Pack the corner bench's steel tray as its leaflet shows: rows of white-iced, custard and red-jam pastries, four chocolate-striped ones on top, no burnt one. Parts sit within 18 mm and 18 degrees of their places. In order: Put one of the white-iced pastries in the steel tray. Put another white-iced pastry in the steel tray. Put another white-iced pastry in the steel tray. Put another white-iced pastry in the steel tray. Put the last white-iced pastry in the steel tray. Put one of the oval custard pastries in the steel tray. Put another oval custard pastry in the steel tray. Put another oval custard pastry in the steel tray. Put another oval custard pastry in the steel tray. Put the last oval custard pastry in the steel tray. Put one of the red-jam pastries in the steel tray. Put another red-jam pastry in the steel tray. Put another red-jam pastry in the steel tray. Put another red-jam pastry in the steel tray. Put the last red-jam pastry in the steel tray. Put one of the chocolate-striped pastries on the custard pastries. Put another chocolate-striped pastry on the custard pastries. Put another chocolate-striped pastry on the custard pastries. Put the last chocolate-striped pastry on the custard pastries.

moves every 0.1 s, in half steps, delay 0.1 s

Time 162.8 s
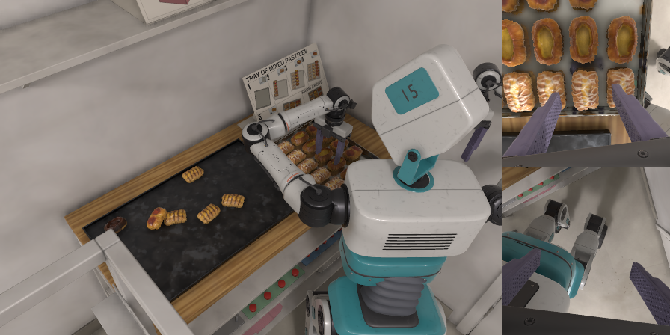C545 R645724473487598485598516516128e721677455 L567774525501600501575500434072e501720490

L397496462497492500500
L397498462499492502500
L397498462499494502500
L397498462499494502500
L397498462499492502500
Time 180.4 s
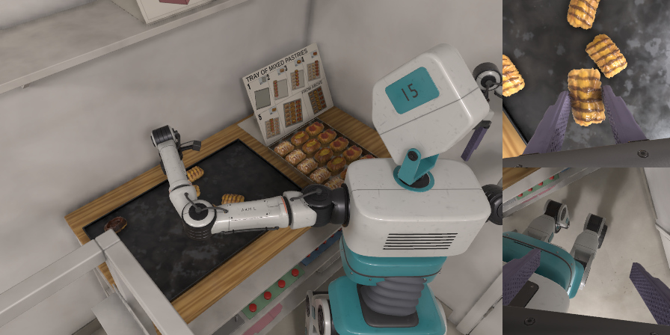C545 R645724473487598485598515516128e721676455 L448774485516599505534500406046e467719412

L584486567501492498500
L586488566501492498500
L586490566501492498500
L586494566501492498500
L584494567500490497500
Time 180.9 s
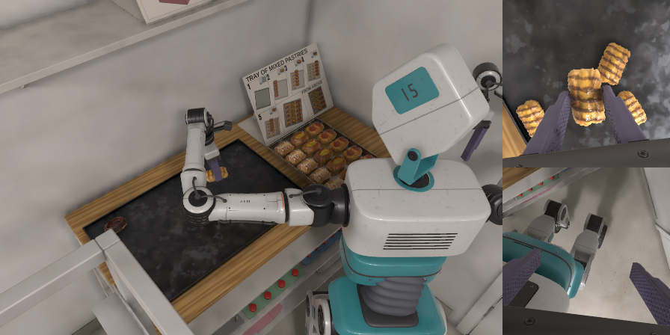C545 R645724473487598485598515516128e721676455 L471771503515599507541500409046e465719423

L584494567501492498500
L584496567501492498500
L586498566500492500500
Re501500498 L584498567500492500500e519494576
L584500567501492498500
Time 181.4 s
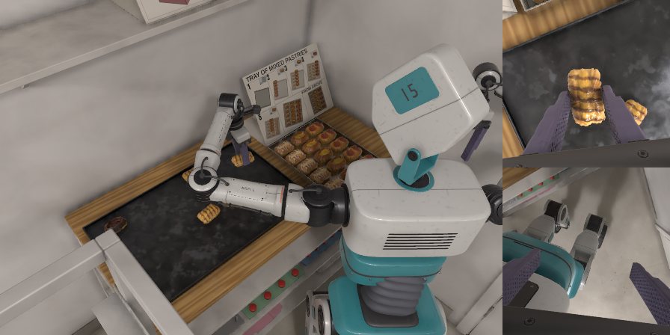C545 R645724473487598485598515516128e721676455 L495770521515599507548499412046e467719443

L584498567501492498500
L586502566501492498500
L586502566500492500500
L584502567502492501500
L584502567503492500500
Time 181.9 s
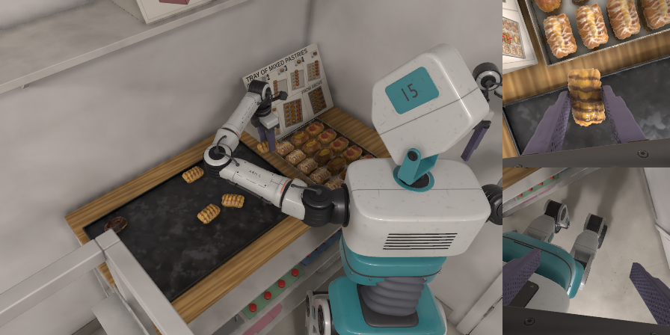C545 R645724473487598485598515516128e721676455 L518770540514599508555499417046e476718465

L584504567503492500500
L584506567501492498500e565490570
L584508567500492500500
L584510567503492500500
L583516563503492500500
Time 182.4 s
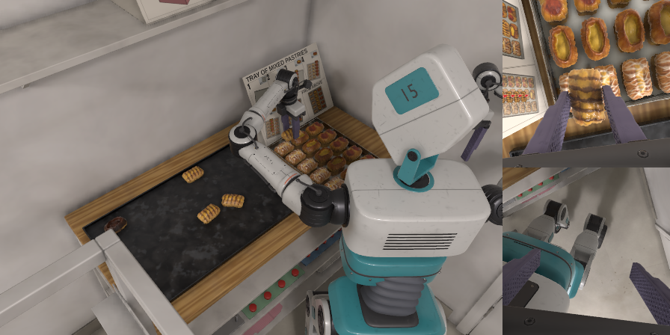C545 R645724473487598485598515516128e721676455 L541772558514599509561499421046e494717485

L573522559502492501500
L558530546503494500500
L538534530503494500500
L516522515
hold
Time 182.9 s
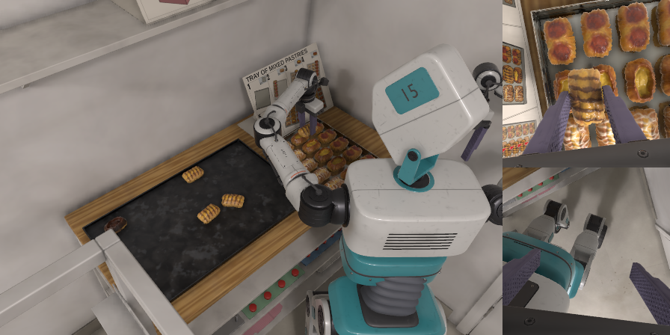C545 R645724473487598485598515516128e721676455 L557779570513599511566500425046e513719496

hold
hold
L500522497
L500544497498502499500
L500548497
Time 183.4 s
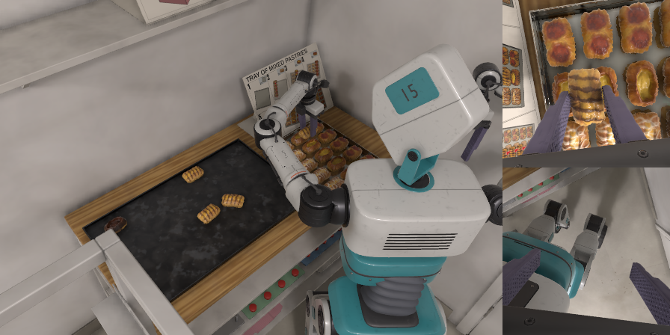C545 R645724473487598485598515516128e721676455 L557782570513599511566500425046e513720496

L500536500
L500520500
hold
hold
L500500500501500498514
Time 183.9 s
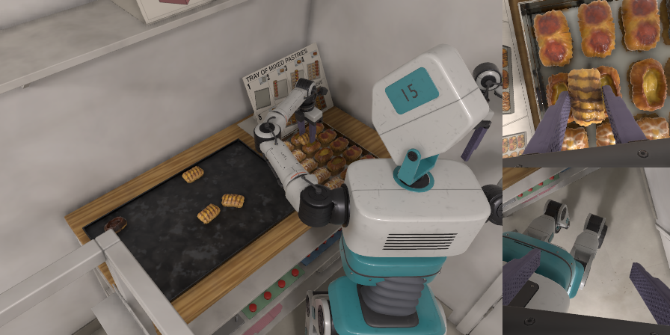C545 R645724473487598485598515516128e721676455 L557789570513599511566499425046e513724496

hold
L500500500500500500500
hold
hold
hold
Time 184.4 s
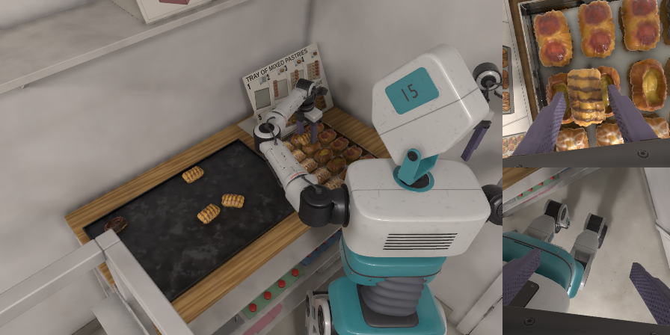C545 R645724473487598485598515516128e721676455 L557789570514598511566500425060e512724496

L498494499
L498470499
L490444497
L460440483500500503500
L425452469498500503500
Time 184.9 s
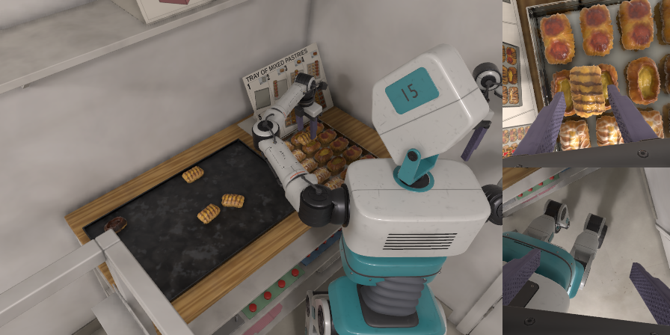C545 R645724473487598485598515516128e721676455 L555781569513598512566500425060e511721496

L405468462498500503500
L399482460496500502500
L398490457495500503500
L396492458496500505500
L396496458496500505500
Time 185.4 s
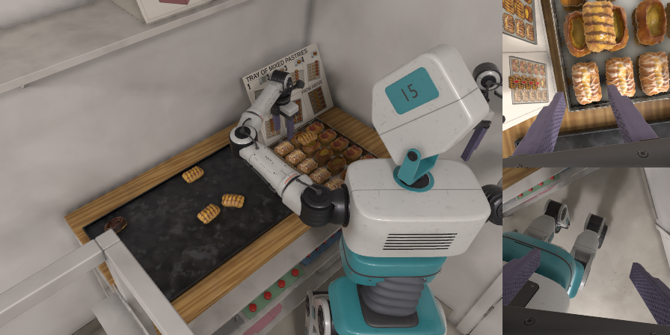C545 R645724473487598485598515516128e721676455 L529774558510599509566500425060e494718485

L396498458
L397500459495498503500
L397500459
L397500459496500505500
L397502456496500505500
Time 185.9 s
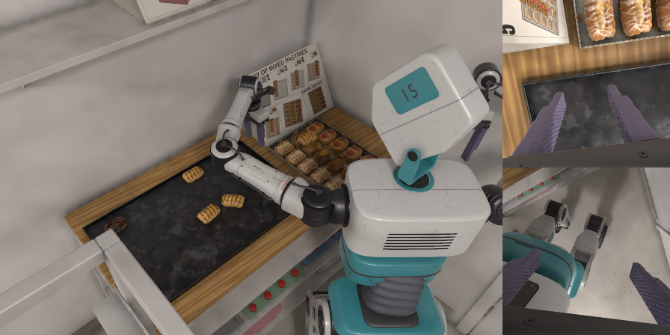C545 R645724473487598485598515516128e721676455 L500774547507600507566500425060e481718471

L397504459496500505500
L397506459
L397506459498500503500
L396508458496498505500e485492468
L397514459496498505500
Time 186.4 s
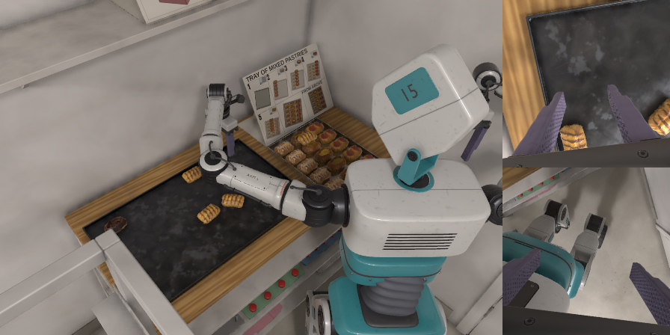C545 R645724473487598485598515516128e721676455 L472775535504600504566500425060e474719459

L399518460496500505500
L403526461496500505500
L411534465
L436544474498500503500
L463546486
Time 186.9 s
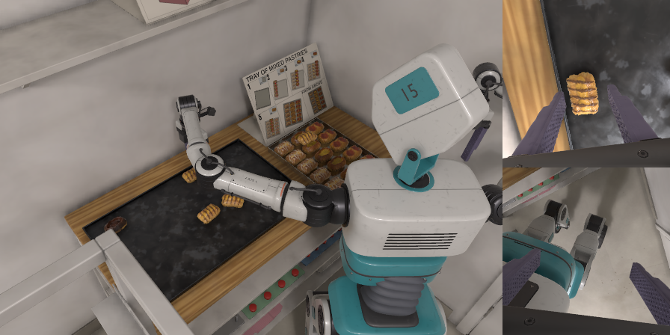C545 R645724473487598485598515516128e721676455 L447782525502600501567500426060e471719454

L487530494
L497510498500500503500
hold
hold
L503522505500496500500
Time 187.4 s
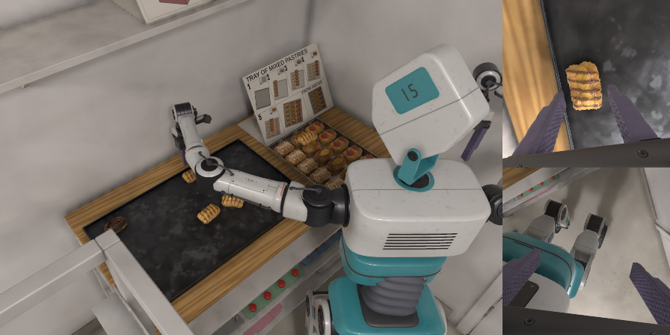C545 R645724473487598485598515516128e721676455 L444787524500600500566500425060e471721453

L505544507
L503546502499498502500
L500534500
L502518501
hold
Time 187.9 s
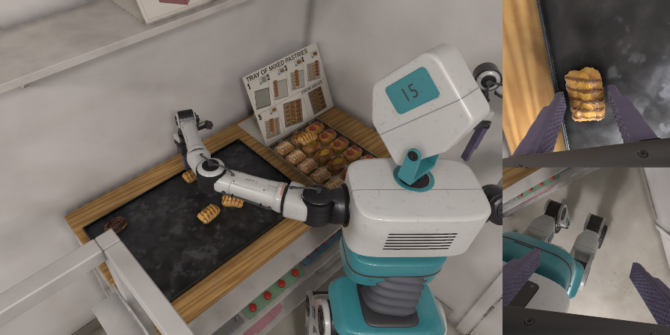C545 R645724473487598485598515516128e721676455 L444795524499600501568501427060e471723454

L500512500
hold
hold
L501506498497500495500
L504500498
L505502497495500496500
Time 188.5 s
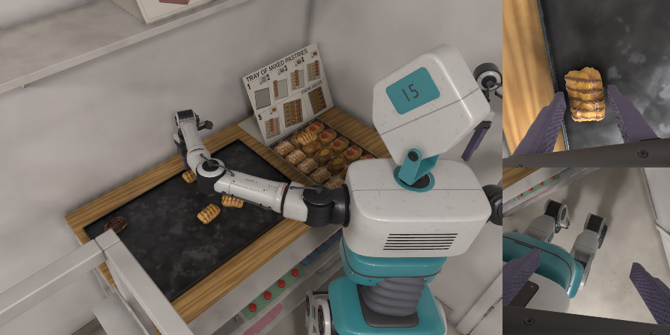C545 R645724473487598485598515516128e721676455 L444795525500600500568500427060e471723454

L508506493
L508514493
L508520493
L508522493
hold
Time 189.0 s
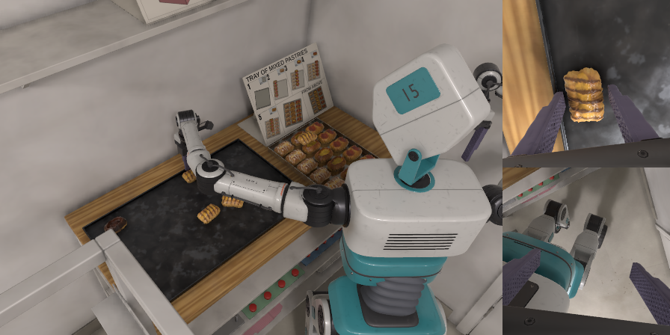C545 R645724473487598485598515516128e721676455 L444795524499600501569502427061e471723454

hold
L506504492
L505488494
L505486497
hold
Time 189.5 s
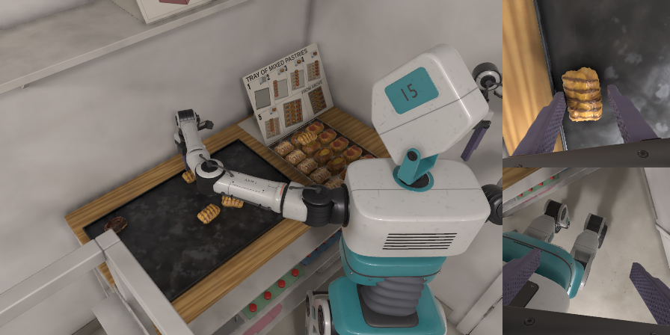C545 R645724473487598485598515516128e721676455 L445794524500600499568500427060e471723453

hold
hold
L499506502501500498500
L499512502503500500500
L500516500
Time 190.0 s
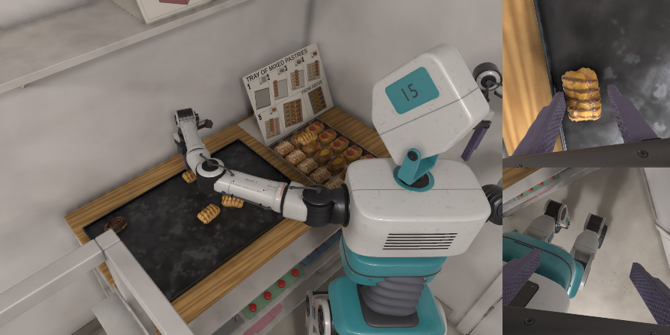C545 R645724473487598485598515516128e721676455 L445794524501600499568499427060e471723454

L500514500
hold
hold
hold
L500500500502500501485
hold
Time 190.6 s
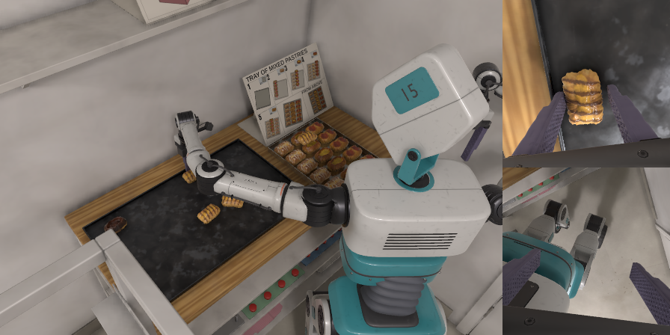C545 R645724473487598485598515516128e721676455 L445796524501600500568499427060e471724454

L498500499500500500500
hold
hold
hold
hold
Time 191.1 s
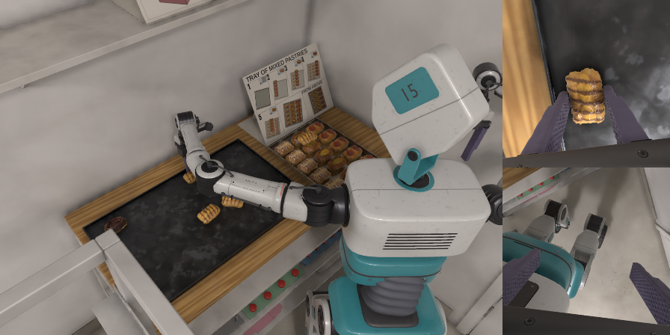C545 R645724473487598485598515516128e721676455 L445796524501600500568500427048e471723453

hold
L500482500
L502460501
L507436501
L517424504
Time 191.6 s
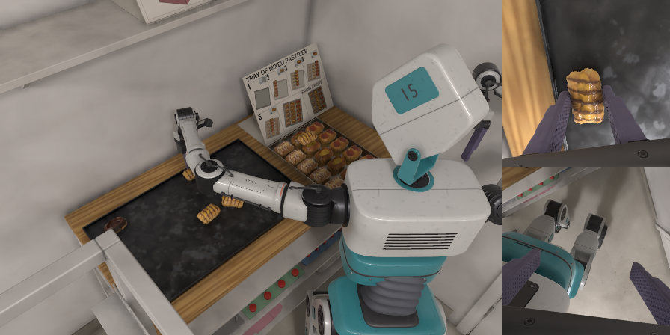C545 R645724473487598485598515516128e721676455 L445791524501600500568500427046e471722453

L542428511
L569440519499502502500
L587456523
L597468526
L598478527e511486524
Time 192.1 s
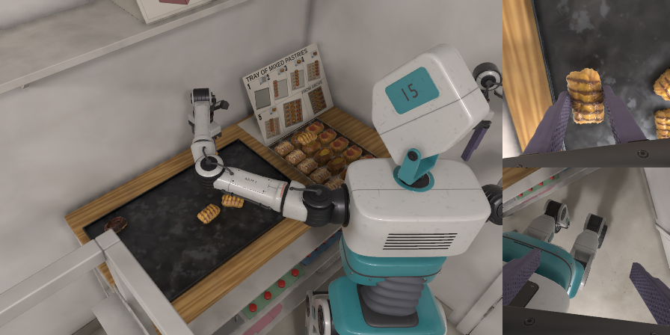C545 R645724473487598485598515516128e721676455 L462774528499600500568501426046e471719454

L601484527
L601488527
L601492527500502497500
L600494529
L601496527
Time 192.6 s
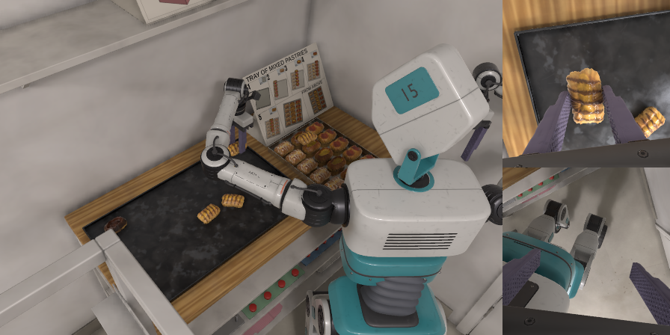C545 R645724473487598485598515516128e721676455 L489771536500600500567500426046e475716462

L601498527
L601498527
L601500527500502500500
L601500527
L601500527
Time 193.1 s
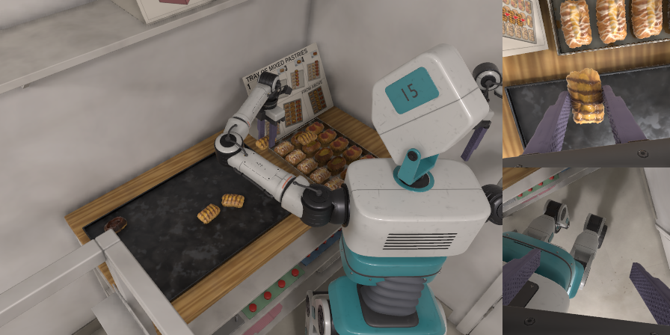C545 R645724473487598485598515516128e721676455 L517770543500600500567500425046e484716475

L601502527
L600504529e558490549
L600506529
L598506527
L600512526500502500500
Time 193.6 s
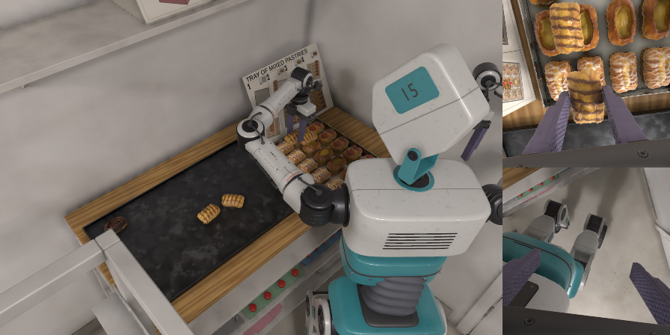C545 R645724473487598485598515516128e721676455 L544771551500600500567500425046e500714489

L597516526
L588522524
L565530518
L542534511
L521524506
